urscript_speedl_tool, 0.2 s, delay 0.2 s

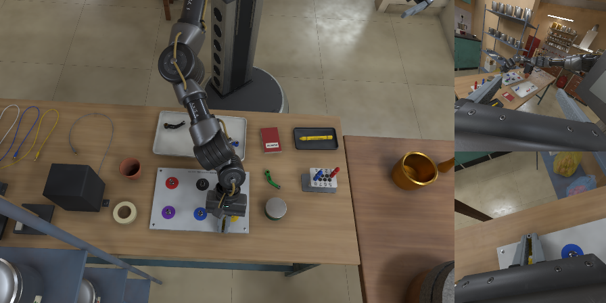R 26 953 213, -6 84 -53, -99 -1 10, 8. L 483 595 775, -85 7 -52, -52 -13 84, 110. Camera 987, 4 90 44, 100 -4 0

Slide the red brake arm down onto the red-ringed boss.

speedl(in_tool([-0.002, 0.001, -0.007, 0.00, 0.00, 0.00]), a=5) # right
rq_move(191) # right
speedl(in_tool([0.000, 0.000, 0.000, 0.00, 0.00, 0.00]), a=5) # left
rq_move(0) # left
